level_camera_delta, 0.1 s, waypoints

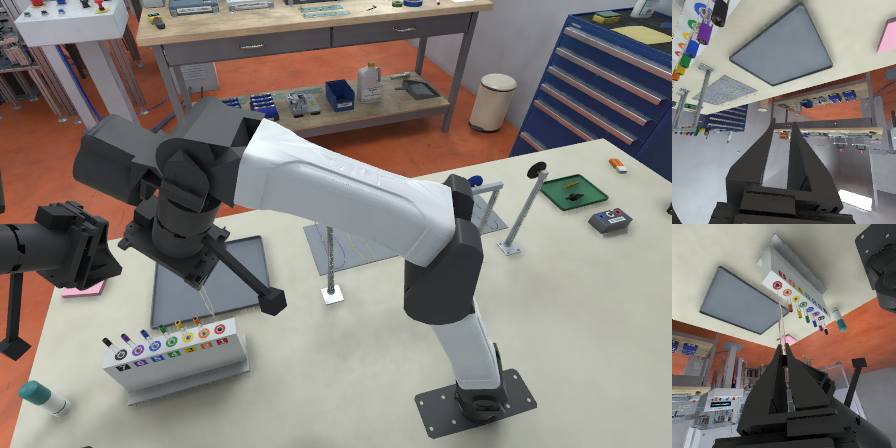R -187 404 281, -46 87 19, -36 1 -93, 6. L -346 436 330, 31 68 67, -87 -9 49, 22. Camera 647, 0 72 70, 100 0 0

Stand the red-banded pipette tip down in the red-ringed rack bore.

R500507500500499501499 L500500500500499502500
